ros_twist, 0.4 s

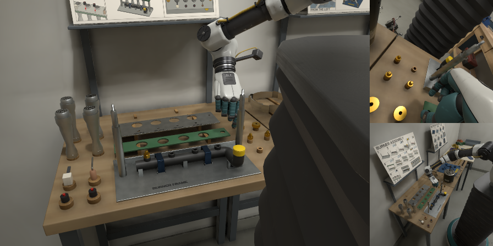R 159 -553 59, 0 0 -100, -22 98 0, 17, tips 15 24 125, 15 69 125, 6 43 74, -10 40 66, -21 39 59. Base. Camera 191 156 393, 13 -89 -44, -99 -14 -2

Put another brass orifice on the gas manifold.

twist: {linear: {x: -0.082, y: 0.029, z: 0.002}, angular: {x: -0.01, y: 0.00, z: 0.71}}
gripper: {position: 0.017}
thumb: {thumb_x: 0.000, thumb_y: 0.000, thumb_z: 0.000}
index: {index_x: 0.000, index_y: 0.000, index_z: 0.000}
middle: {middle_x: 0.000, middle_y: 0.000, middle_z: 0.000}
ring: {ring_x: 0.000, ring_y: 0.000, ring_z: 0.000}
little: {little_x: 0.000, little_y: 0.000, little_z: 0.000}
cmd_vel: {linear: {x: 0.000, y: 0.000}, angular: {z: 0.000}}
